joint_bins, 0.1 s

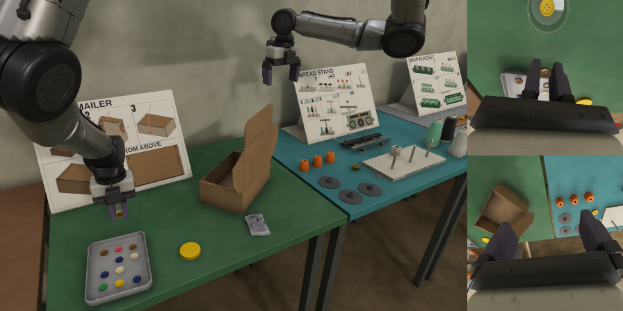R joints 8 33 -38 115 30 -99 45, 350 -201 299, 0 0 -100, 0 -100 0, 94. L joints -14 36 -30 79 29 -50 16, 213 371 58, 0 0 -100, -10 -99 0, 17. Torso joints 712. Base. Camera -447 379 541, 78 -40 -48, -45 -89 0

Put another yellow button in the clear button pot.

128 128 128 128 128 128 128 255 138 125 127 119 132 126 122 35 128 128 128 128
